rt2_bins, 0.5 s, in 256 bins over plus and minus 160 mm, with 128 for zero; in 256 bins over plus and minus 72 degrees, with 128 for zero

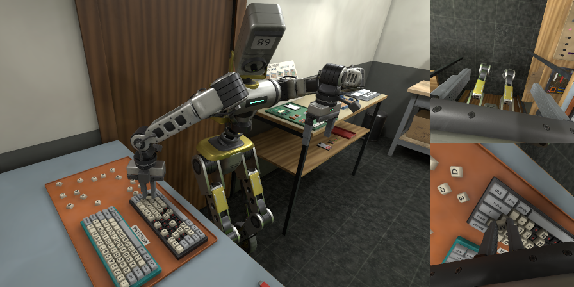R 159 -497 55, 0 0 -100, 58 82 0, 17. L 398 13 243, 0 0 -100, 0 -100 0, 110. Base. Camera 822 -720 619, -71 52 -47, 57 82 4

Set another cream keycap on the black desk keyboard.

0 172 148 126 129 129 57 230 128 128 128 128 128 128 0 128 128 128
